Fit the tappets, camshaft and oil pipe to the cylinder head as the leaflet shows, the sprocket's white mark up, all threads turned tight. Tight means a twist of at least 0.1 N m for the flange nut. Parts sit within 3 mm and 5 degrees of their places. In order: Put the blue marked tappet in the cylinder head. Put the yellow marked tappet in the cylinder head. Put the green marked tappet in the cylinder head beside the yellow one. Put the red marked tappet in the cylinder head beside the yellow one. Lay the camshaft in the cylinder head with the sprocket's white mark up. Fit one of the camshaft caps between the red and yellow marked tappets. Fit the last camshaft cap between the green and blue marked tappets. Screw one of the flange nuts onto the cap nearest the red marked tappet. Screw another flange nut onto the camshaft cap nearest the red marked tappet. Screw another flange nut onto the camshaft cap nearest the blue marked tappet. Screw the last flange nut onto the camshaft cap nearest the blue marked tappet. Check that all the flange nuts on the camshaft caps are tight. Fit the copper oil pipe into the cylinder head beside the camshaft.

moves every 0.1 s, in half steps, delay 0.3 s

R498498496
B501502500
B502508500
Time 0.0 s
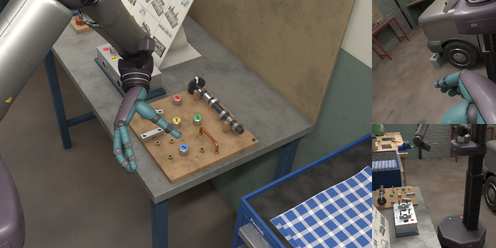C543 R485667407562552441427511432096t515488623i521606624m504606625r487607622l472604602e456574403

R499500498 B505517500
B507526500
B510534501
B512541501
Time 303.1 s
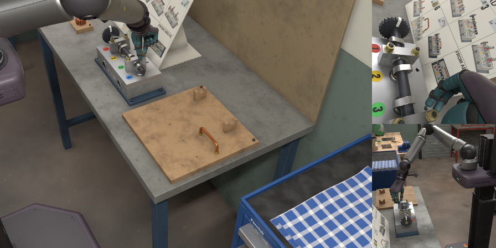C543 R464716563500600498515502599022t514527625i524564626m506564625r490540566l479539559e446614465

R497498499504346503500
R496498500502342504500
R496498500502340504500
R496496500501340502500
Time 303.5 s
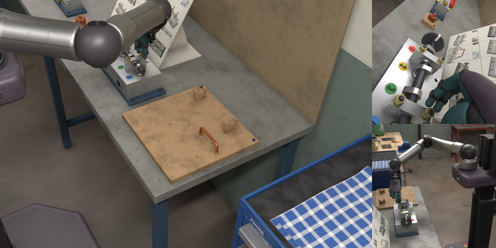C543 R465715563501600499459502591020t515529625i524564626m506564625r490540566l479539559e451640460

R496496500498340501500e506502660
R496494500498364501500
R498494501498410501500
hold
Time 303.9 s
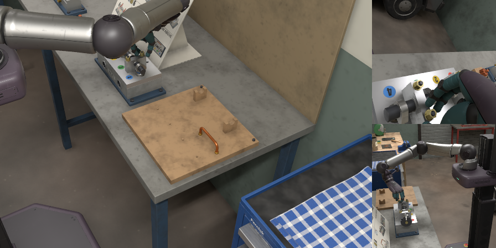C543 R465715563500600501405500531020t515529625i524564626m506564625r490540566l479539559e455648479

R499496498497482499500
R499498498t500506500i500495500m500495500
hold
Rt500506500i500494500m500495500
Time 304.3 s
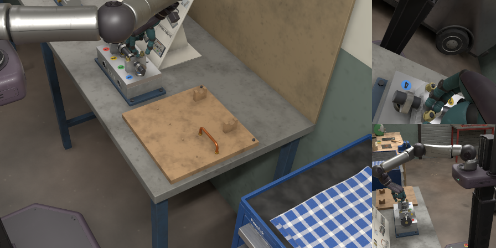C543 R464715563499600501403499474020t515529625i524564626m506564625r490540566l479539559e455648495

Rt500506500i500494500m500495500
Rt500501499i500494500m500499500
Ri500494500m500501500
Rt501507498i500498499m500497499
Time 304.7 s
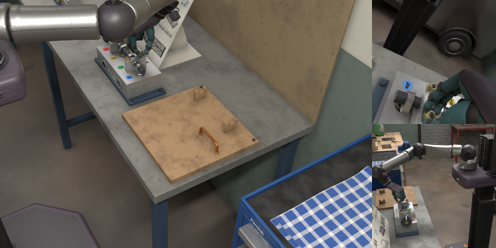C543 R465715563499600500404499471010t515534625i524558626m506559625r490540566l479539559e455647496

Rt501514497i499497498m499493498r500500498l500500499
Rt502516496i498496498m499492497r500500497l501500497
Rr500500497
R496498497502524499500t502516494i499494497m500492496r500500497l501501497
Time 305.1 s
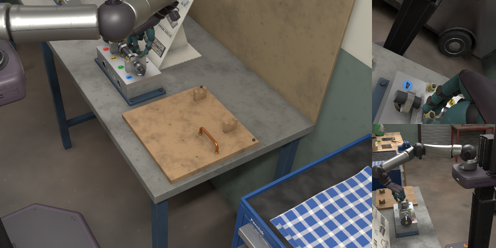C543 R465715563500600500404500471006t515535625i524554626m507559626r490540566l479539559e455647496

R496500497502568499500t502517494i499493497m500491496r500500497
R496500497502612499500t502519493r500500497l500500498
R498500496500640500500m500491495r500500497l500500498
R498498496500652500500l500500498e490494351
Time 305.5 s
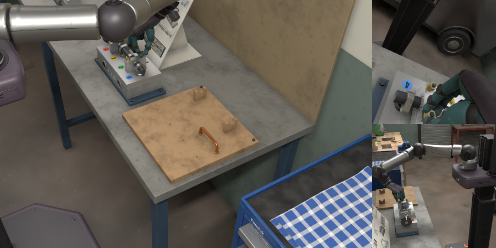C543 R465715563500600500403500476004t515537625i524554625m506558626r490540562l479540556e455647496

R499500498501656502500m500490495r500501498l500501498
R497498499503658501500
R497500499503660501500
R497498499503652501500r500501498l500501499
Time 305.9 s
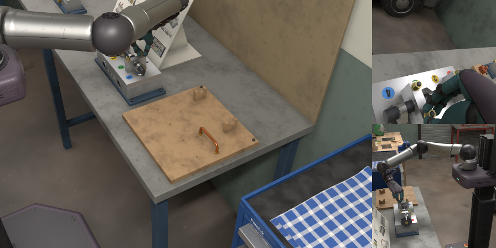C543 R465715563501600499410501544004t514537624i524554625m507559626r490540559l479540553e455646479

R499500498503636501500
R497500499504618500500e461326530
R497500499504602500500i497493497r499502499
R499500498503584501500
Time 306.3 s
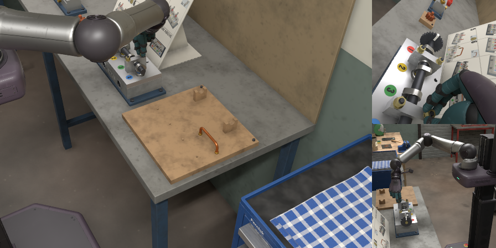C543 R464715563501600498461502592004t515537624i524554625m507559626r490541557l478541552e451637460

R499502498502570499500
R499502498500560500500e412344705
R499498498500556500500e396374717
R501498497500554500500
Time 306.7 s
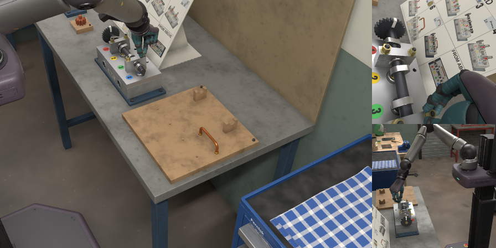C543 R464715563500600500523501597004t514537624i524554625m507558625r490543556l478542551e445609468

R501498497500558500500t504517494m499491497
R504498498499568498500
R503498496499576498500
R503498496498582496500
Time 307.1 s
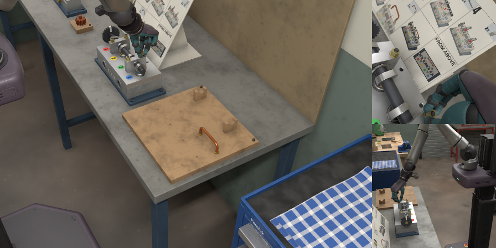C543 R464715563499600500547500588004t514537624i523554625m507558625r490543556l478542551e431588498

R503498496496590497500
R503500496496596497500
R502500495497602499500m499491495
R502500495499610498500
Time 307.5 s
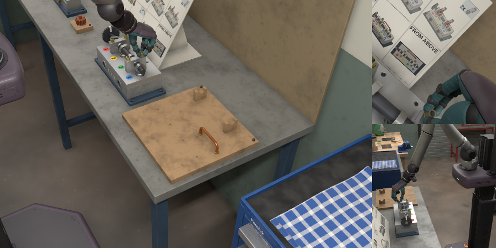C543 R464715563499600501576500565004t515537624i523555625m506558625r490543556l478542551e414583523

R502498495499620498500t500518493i498491497m500492496e302632659
R502496495499630498500
R501496497498640496500t498518493m500495497
R499496498498648496500
